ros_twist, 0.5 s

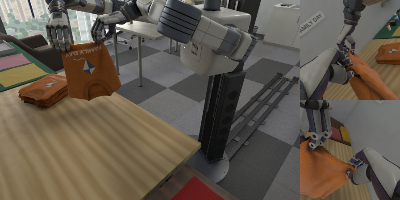R 671 -46 1112, 2 24 -97, 10 97 24, 4, tips 15 42 122, 21 61 125, 4 61 125, -12 57 122, -27 59 109. L 540 -41 1127, 42 -3 -91, -91 5 -42, 1, tips 17 -43 122, 21 -59 125, 4 -59 124, -12 -55 122, -27 -57 109. Base. Camera 651 810 1387, -30 -78 -55, -93 36 0

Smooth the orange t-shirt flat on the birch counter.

right_twist: {linear: {x: 0.009, y: -0.011, z: 0.001}, angular: {x: 0.08, y: 0.01, z: -0.06}}
right_gripper: {position: 0.000}
right_thumb: {thumb_x: 0.000, thumb_y: 0.000, thumb_z: 0.000}
right_index: {index_x: 0.000, index_y: 0.000, index_z: 0.000}
right_middle: {middle_x: 0.000, middle_y: 0.000, middle_z: 0.000}
right_ring: {ring_x: 0.000, ring_y: 0.000, ring_z: 0.000}
right_little: {little_x: 0.000, little_y: 0.000, little_z: 0.000}
left_twist: {linear: {x: 0.010, y: -0.006, z: -0.002}, angular: {x: 0.09, y: -0.09, z: -0.05}}
left_gripper: {position: 0.000}
left_thumb: {thumb_x: 0.000, thumb_y: 0.000, thumb_z: 0.000}
left_index: {index_x: 0.000, index_y: 0.000, index_z: 0.000}
left_middle: {middle_x: 0.000, middle_y: 0.000, middle_z: 0.000}
left_ring: {ring_x: 0.000, ring_y: 0.000, ring_z: 0.000}
left_little: {little_x: 0.000, little_y: 0.000, little_z: 0.000}
cmd_vel: {linear: {x: 0.000, y: 0.000}, angular: {z: 0.000}}
